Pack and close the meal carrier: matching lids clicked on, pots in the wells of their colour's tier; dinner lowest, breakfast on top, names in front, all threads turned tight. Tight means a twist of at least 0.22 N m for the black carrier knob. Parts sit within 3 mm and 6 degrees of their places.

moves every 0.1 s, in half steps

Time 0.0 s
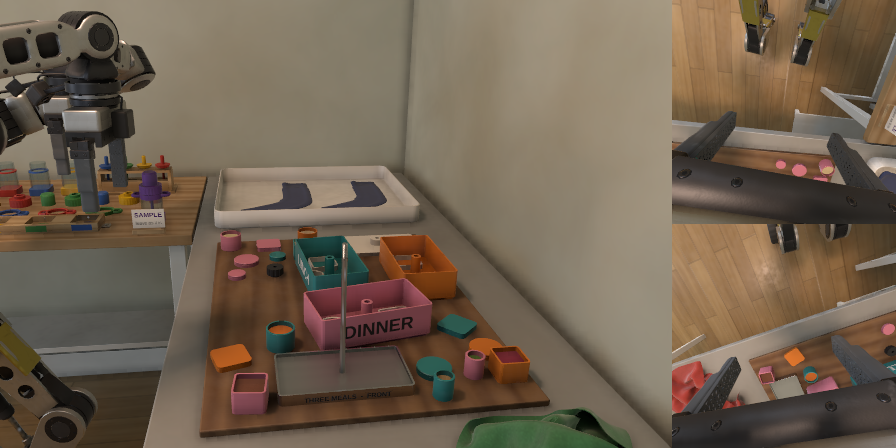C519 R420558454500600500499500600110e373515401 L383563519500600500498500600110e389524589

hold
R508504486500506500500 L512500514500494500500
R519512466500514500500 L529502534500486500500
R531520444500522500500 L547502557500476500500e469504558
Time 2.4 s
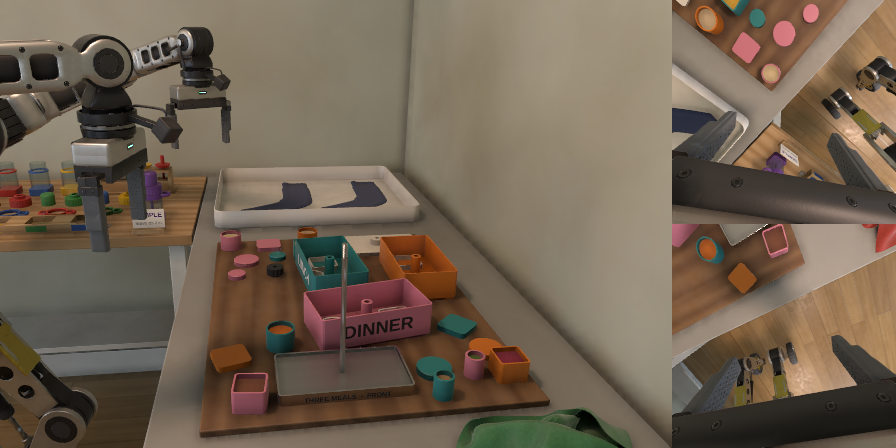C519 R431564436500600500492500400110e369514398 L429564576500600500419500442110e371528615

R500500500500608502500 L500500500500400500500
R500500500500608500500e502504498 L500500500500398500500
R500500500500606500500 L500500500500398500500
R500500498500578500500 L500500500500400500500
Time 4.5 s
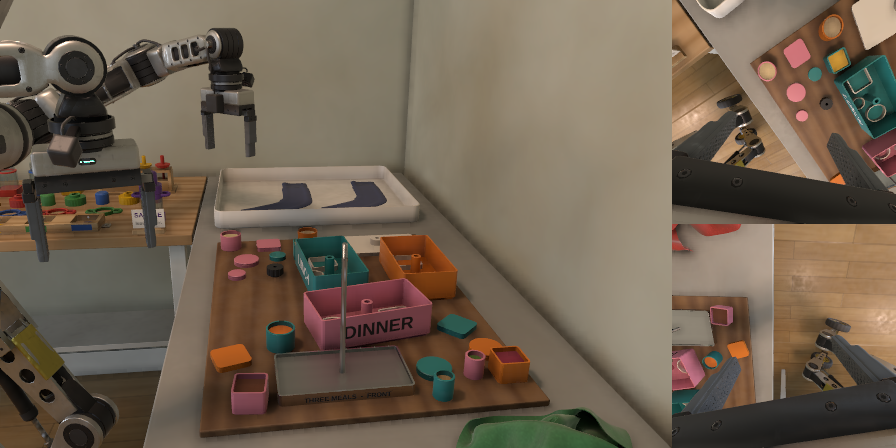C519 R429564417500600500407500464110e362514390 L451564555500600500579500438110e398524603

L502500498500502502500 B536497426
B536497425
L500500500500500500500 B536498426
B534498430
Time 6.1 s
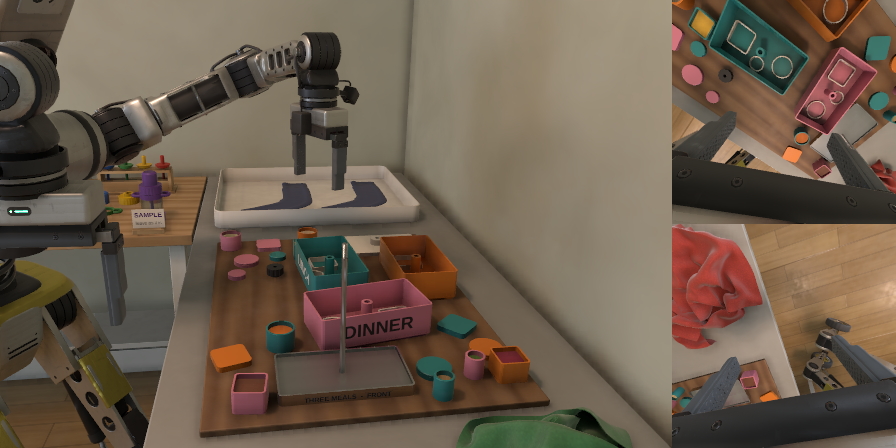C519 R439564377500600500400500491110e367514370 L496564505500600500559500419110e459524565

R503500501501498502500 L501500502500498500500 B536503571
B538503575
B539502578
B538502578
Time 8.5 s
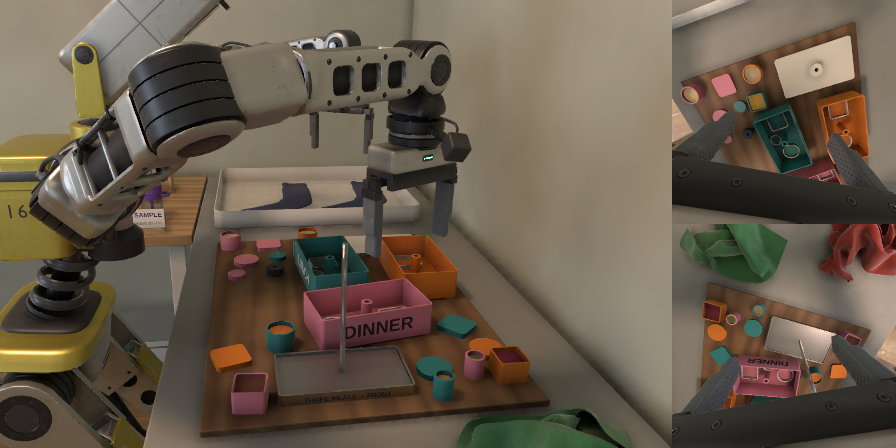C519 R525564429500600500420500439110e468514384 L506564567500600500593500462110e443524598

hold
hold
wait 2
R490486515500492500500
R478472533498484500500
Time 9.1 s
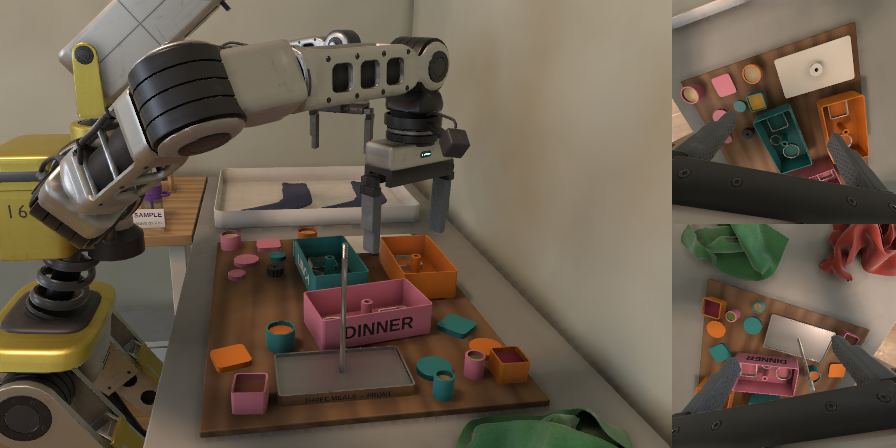C519 R524563430500600500422500438110e468513385 L506564567500600500593500462110e443524598

R463472554498474498500
R453484567498466498500
R450494572498462498500
R453498571498464498500
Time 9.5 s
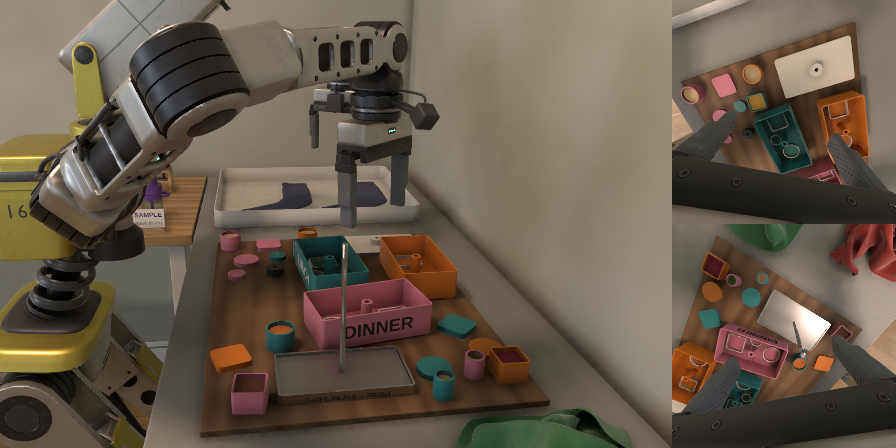C519 R514559445502600498441500419110e468510388 L506564567500600500593500462110e443524598

R470500545500478500500e513502512
R490500515e518524498
Re521536491
Re521538491
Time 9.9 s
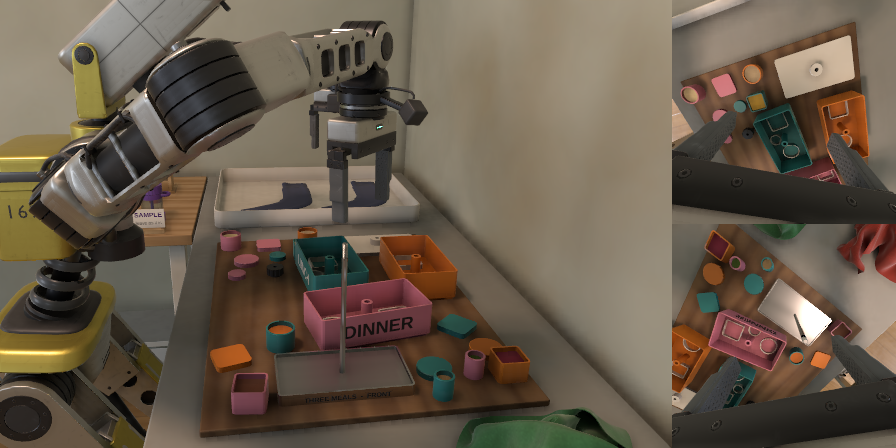C519 R511559448502600499446500416110e471513389 L506564567500600500593500462110e443524598

Re523540493
R500500500500500500460e521538495
R485502522498490498460e519522508
R465500552498474498460
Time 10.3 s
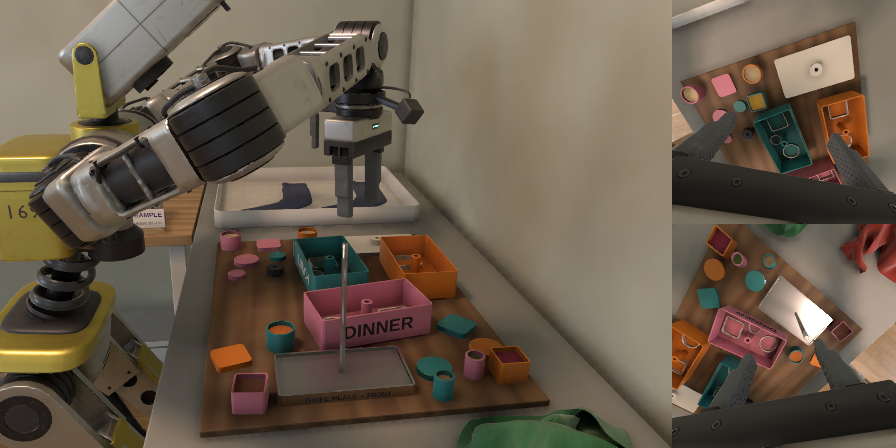C519 R509559451503600498451500413057e476520388 L506564567500600500593500462110e443524598

R452500573498464498483
R450500576500462498500
R448500574500462498500
R448500574500462498500
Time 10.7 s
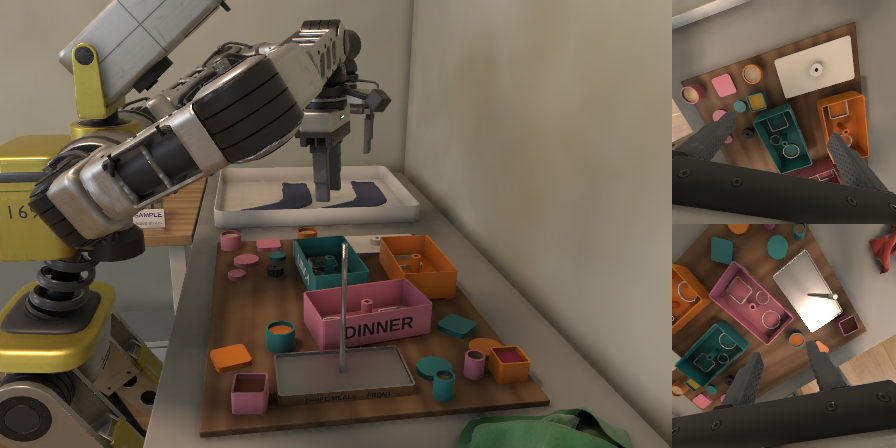C519 R498559467505600499477500403053e480517397 L506564567500600500593500462110e443524598

R450500574498462498500
R450500574500462498500
R450500576500464498500
R450500574500464498500
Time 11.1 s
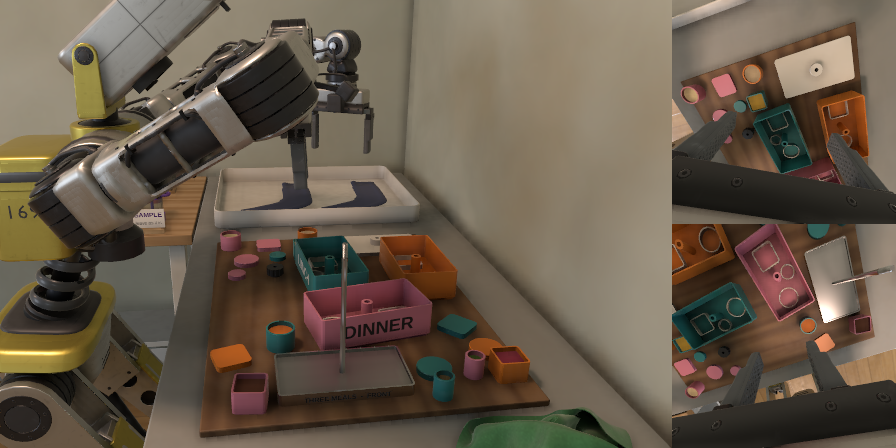C519 R487559484507600500504499400053e483514410 L506564567500600500593500462110e443524598

R450500576500462498500e506482567
R450500574502462498500
R450500574502464496500
R450500574502464496500
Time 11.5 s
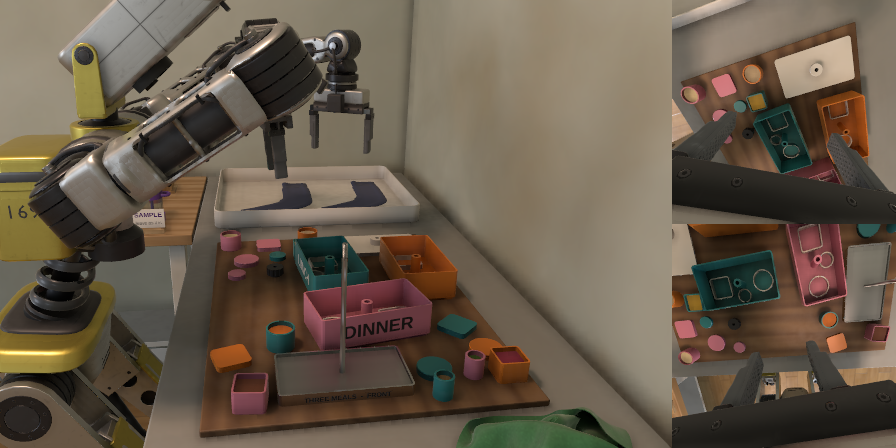C519 R476559499509600503532500405053e484511425 L506564567500600500593500462110e443524598

R450500576502462498500
R450500576502462498500
R450500576502462498500
R448500576502462498500
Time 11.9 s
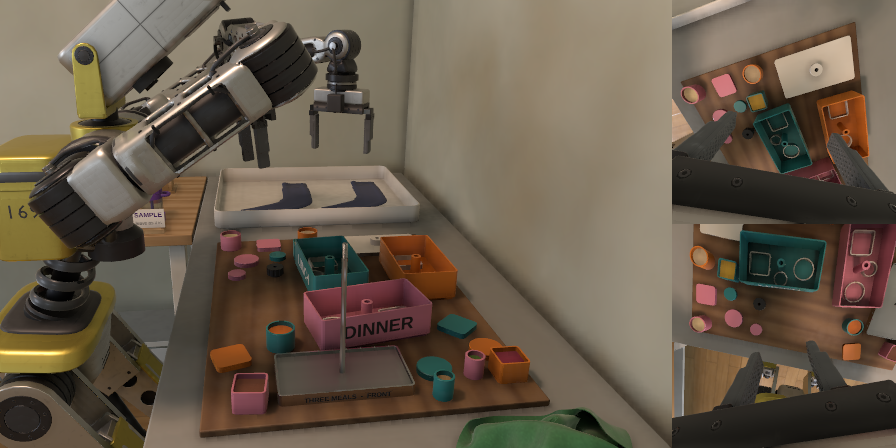C519 R467559514509599506554500416053e482510441 L506564567500600500593500462110e443524598

R448512576502464498500
R450526574502464496500
R457552565502468498500
R465578552502474498500
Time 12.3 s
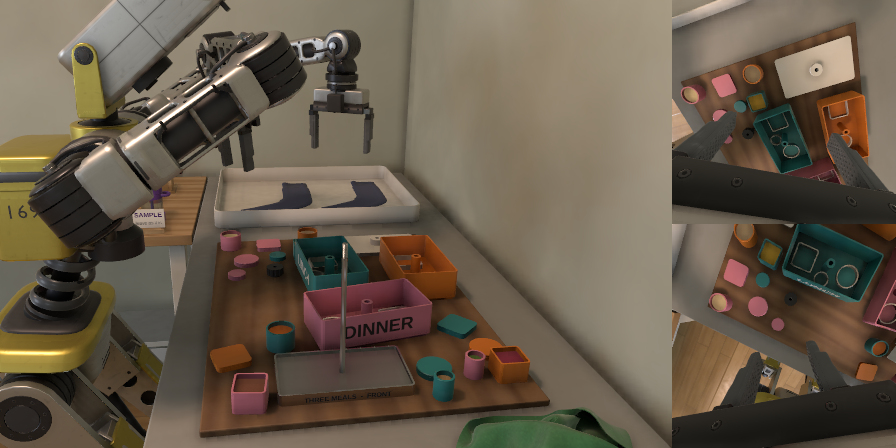C519 R455567531509599509576500435053e479513457 L506564567500600500593500462110e443524598

R478596533502484500500
R488604517502492500500
R497608506
R500610500
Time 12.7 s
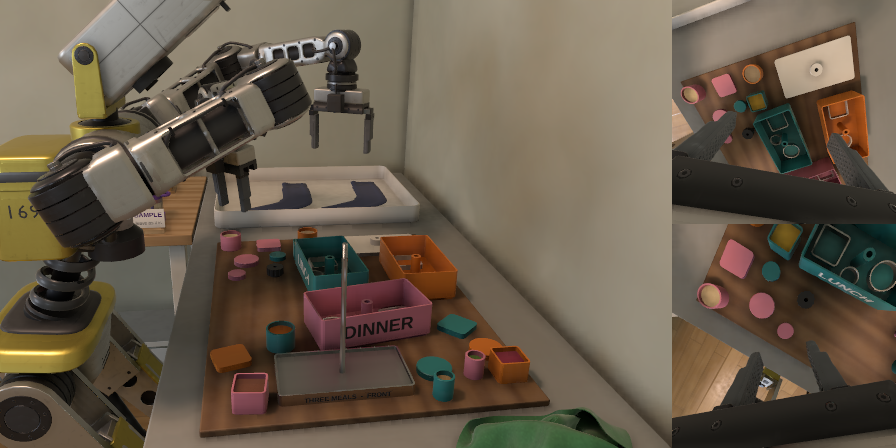C519 R453590534508599511579500439053e480522464 L506564567500600500593500462110e443524598

R500610500
R498606500
R500590500
R500570498
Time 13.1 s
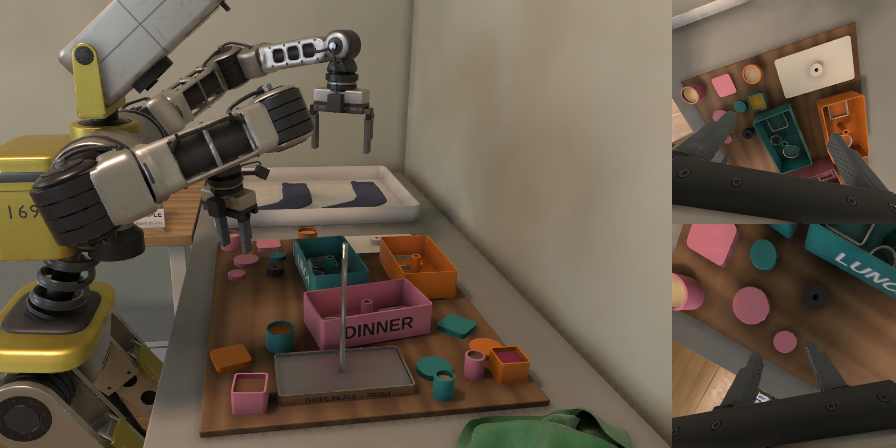C519 R453611534508599511579500439053e481531468 L506564567500600500593500462110e443524598

R500542498
R500516500
R500502500
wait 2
R500510500
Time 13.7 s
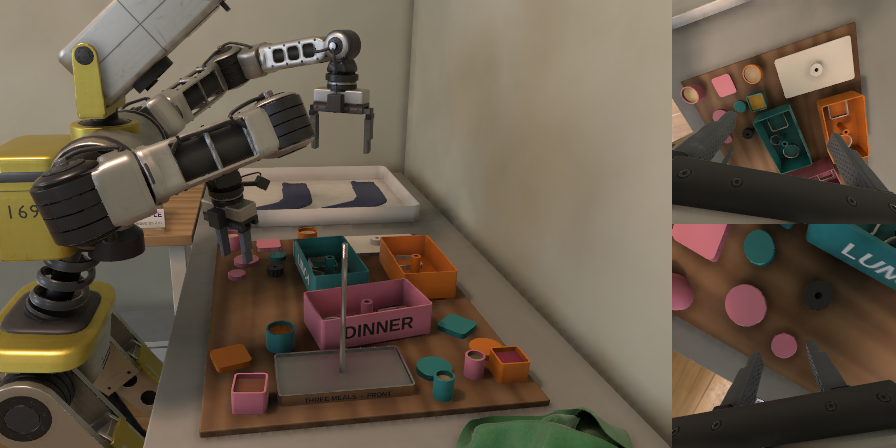C519 R453615534508599511579500439053e482534470 L506564567500600500593500462110e443524598

R500522502500498500500
R500528502
R500528502e501520506
R500526502e506526501
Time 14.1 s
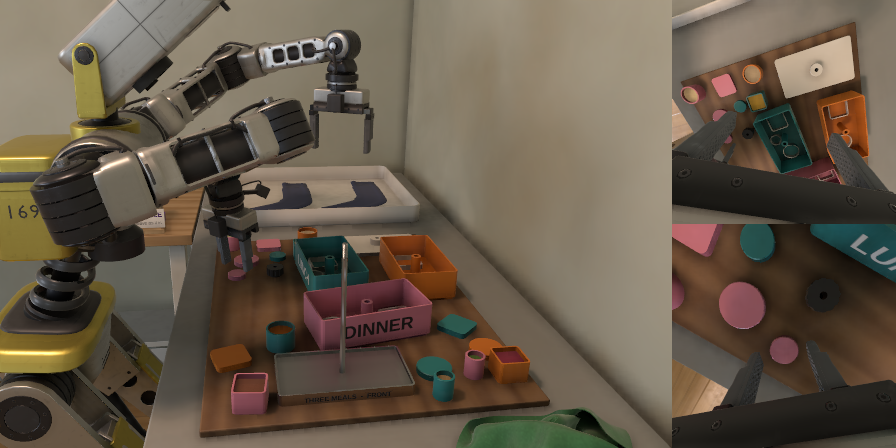C519 R453620534508599511580500440053e482537471 L506564567500600500593500462110e443524598

R500526500e506530501
R500524500e506530499
R500520500e504528501
R500512500e504516497
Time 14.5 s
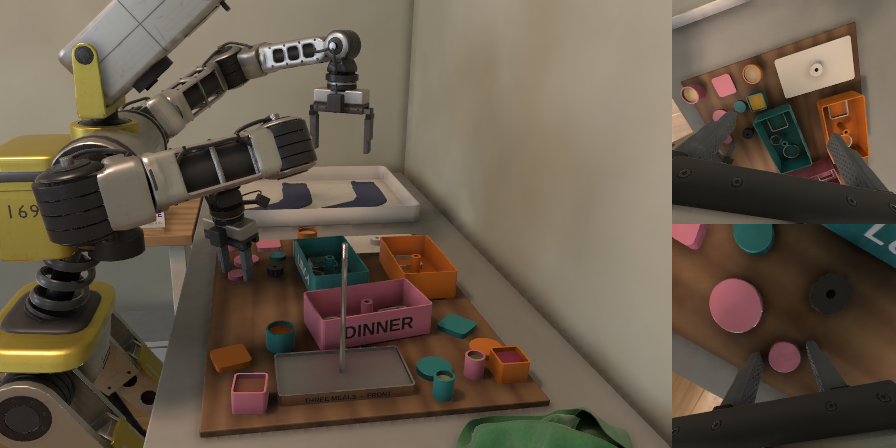C519 R452625534508599511580500440053e483543471 L506564567500600500593500462110e443524598

Re502508498
hold
hold
R500500500
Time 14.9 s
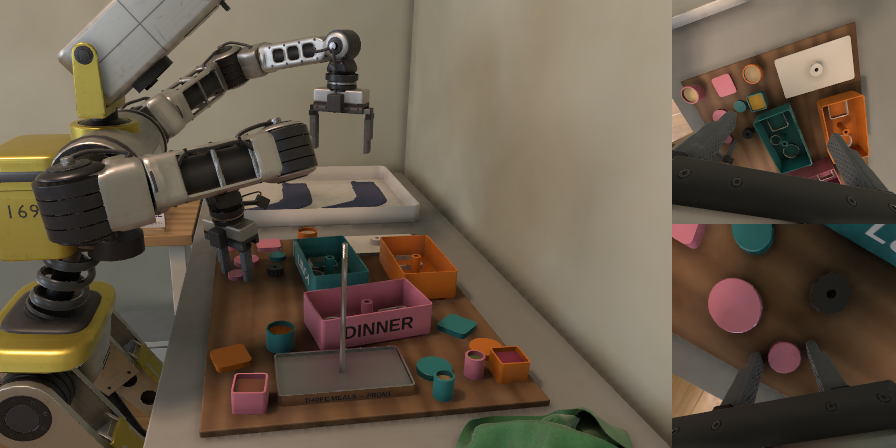C519 R452625534508599511580500440053e483544471 L506564567500600500593500462110e443524598

R500498500500500500460e505510495
R500498500500500500460e505510495
R500498500500500500460e502508498
R500498500500500500490
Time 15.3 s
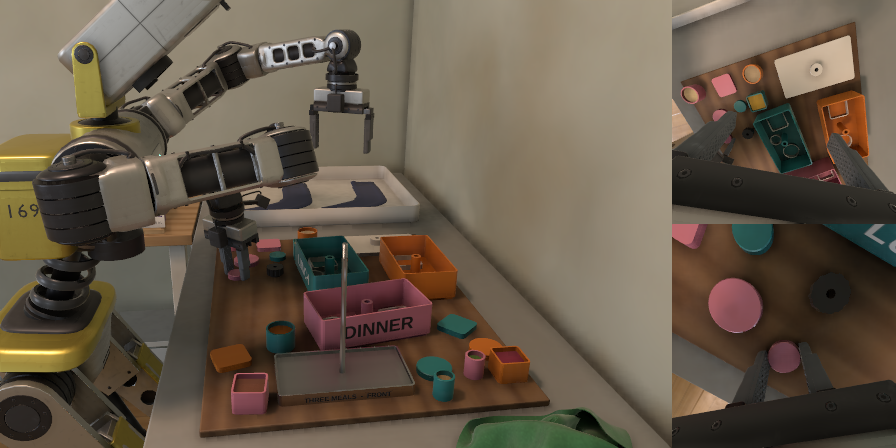C519 R452625534508599511580500440036e483546470 L506564567500600500593500462110e443524598

R500500500500500500490
R500502500500500500490
R500500500
hold
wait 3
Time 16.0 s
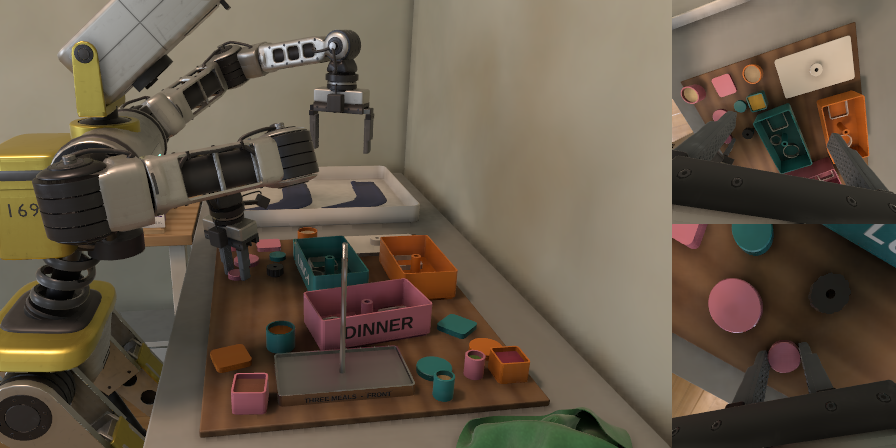C519 R453625534508599511580500440036e484546470 L506564567500600500593500462110e443523598

R502472498
R507442493500502500500
R523422481500508500500
R541416467500516500500
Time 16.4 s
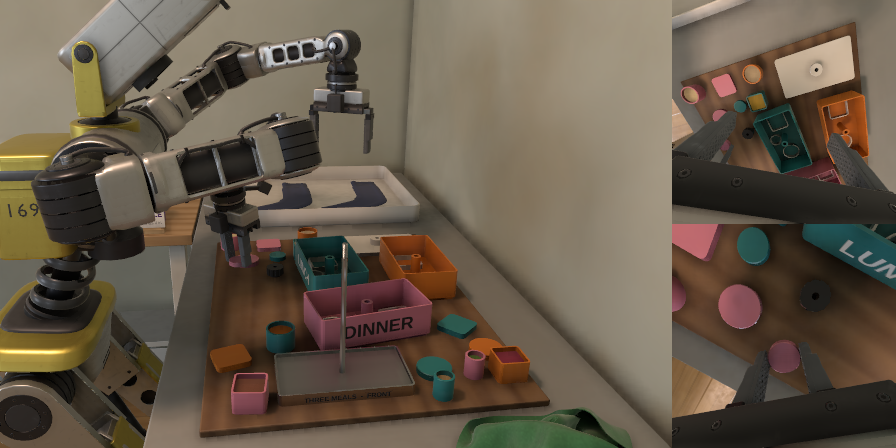C519 R454617533508599511579500439036e485540466 L506564567500600500593500462110e443523598

R561432449500522500500
R575456437500528500500
R582478430498532500500
R584492428498532500500
